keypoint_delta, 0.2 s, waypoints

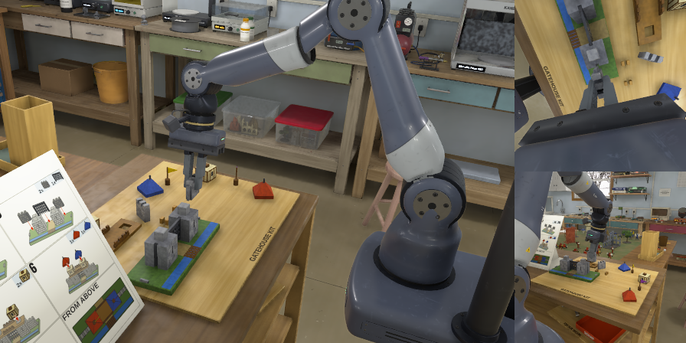R -104 497 919, -5 98 -20, -95 1 30, 13. Base. Camera 622, 3 45 89, 100 -7 0

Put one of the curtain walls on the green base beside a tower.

R500506499496499503505499499 B500500500
